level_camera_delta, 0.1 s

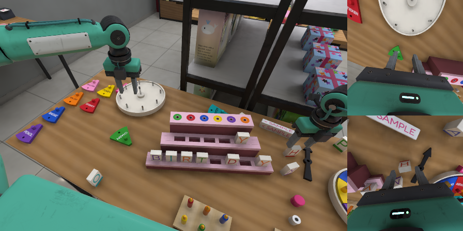R 444 512 327, 0 100 -1, 100 0 1, 54. L -169 404 495, -1 100 0, 100 1 -6, 42. Base. Camera 1390, 0 74 67, 100 0 0

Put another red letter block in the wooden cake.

R500502500500499500500 L500500500500500500500 B500500500
